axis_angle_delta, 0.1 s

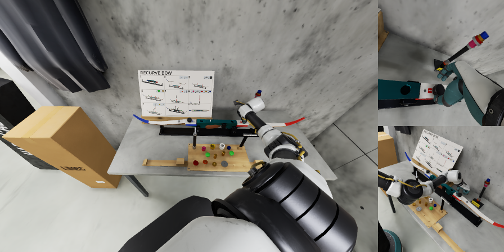R 367 -741 134, -1 1 -100, 50 -87 -1, 45, tips 10 14 125, 24 74 126, 6 74 125, -10 40 66, -21 39 60. Base. Head -34 47. Camera 56 -52 756, 56 -38 -73, -57 -82 0

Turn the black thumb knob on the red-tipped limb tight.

position: 0.4 2.3 0.0; rotation: -0.35 -0.17 0.92 1.4; gripper: 4.0; thumb: 0.5 0.5 0.0; index: 0.0 0.0 0.0; middle: 0.0 0.0 0.0; little: 0.0 0.0 -0.1
base: 0.0 0.0 0.1
